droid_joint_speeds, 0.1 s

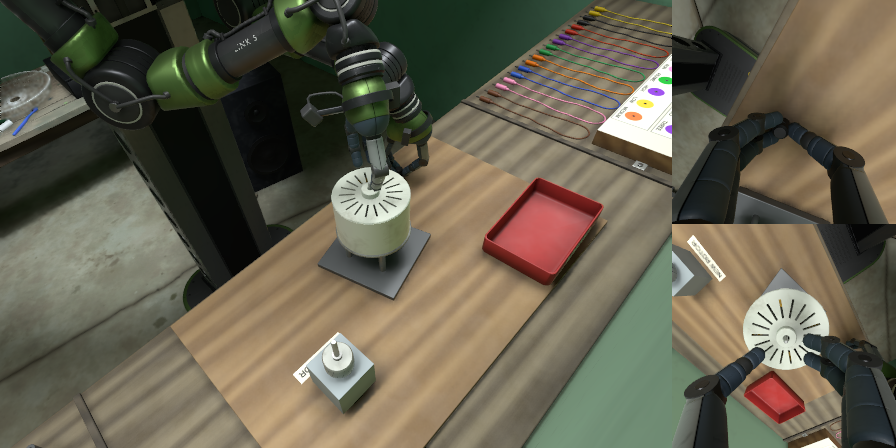R joints -43 19 94 -38 -96 -117, 499 79 229, 0 0 -100, -87 50 0, 42, tips 0 -30 145, 12 29 147, -12 29 147. L joints 7 -15 100 -14 -56 -153, 392 275 30, -12 -7 -99, 86 49 -14, 6, tips 0 12 144, 12 -10 146, -12 -12 146. Torso joints 759. Base. Camera 841 -254 658, -53 39 -75, 69 72 -11

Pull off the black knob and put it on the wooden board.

[-0.01, -0.04, 0.00, 0.00, 0.03, 0.03, 0.66, 0.000, 0.000, 0.000, 0.000, 0.000, 0.000, 0.000, 0.000, 0.000, 0.00, 0.00, 0.01, -0.02, -0.02, 0.05, 1.00, 0.000, 0.035, 0.016, 0.000, -0.031, 0.015, 0.000, -0.042, 0.019, 0.000, 0.000, 0.000, 0.00]
